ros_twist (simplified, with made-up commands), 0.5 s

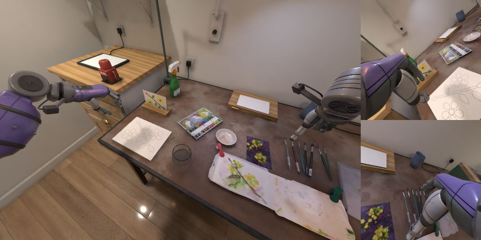R 309 -499 193, 0 0 -100, 17 -98 0, 96, tips 15 -12 123, 23 106 124, 6 106 125, -10 40 68. L 619 131 190, 13 -25 -96, -45 85 -28, 32, tips 15 -23 124, 21 -70 126, 4 -70 125, -13 -71 122. Base. Camera 176 -22 522, 66 -19 -72, -28 -96 0

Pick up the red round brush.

right_twist: {linear: {x: -0.028, y: -0.037, z: -0.050}, angular: {x: 0.09, y: 0.08, z: 0.38}}
right_gripper: {position: 0.096}
right_thumb: {thumb_x: 0.000, thumb_y: 0.000, thumb_z: 0.000}
right_index: {index_x: 0.000, index_y: 0.000, index_z: 0.000}
right_middle: {middle_x: 0.000, middle_y: 0.000, middle_z: 0.000}
right_ring: {ring_x: 0.000, ring_y: 0.001, ring_z: -0.003}
left_twist: {linear: {x: 0.000, y: 0.000, z: 0.000}, angular: {x: 0.00, y: 0.00, z: 0.00}}
left_gripper: {position: 0.032}
left_thumb: {thumb_x: 0.000, thumb_y: 0.000, thumb_z: 0.000}
left_index: {index_x: 0.000, index_y: 0.000, index_z: 0.000}
left_middle: {middle_x: 0.000, middle_y: 0.000, middle_z: 0.000}
left_ring: {ring_x: 0.000, ring_y: 0.000, ring_z: 0.000}
cmd_vel: {linear: {x: 0.000, y: 0.000}, angular: {z: 0.000}}
